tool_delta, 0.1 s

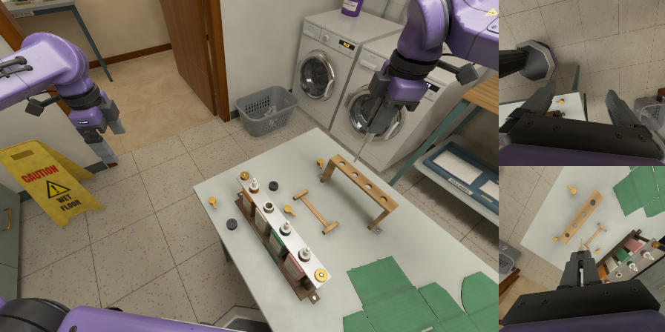R 280 319 372, 1 100 0, -13 0 -99, 11. L -343 393 389, 0 100 0, -18 0 98, 93. Base. Camera 649, 0 78 63, 100 0 0

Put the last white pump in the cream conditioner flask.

R428544496500500500489 L500500500 B500500500
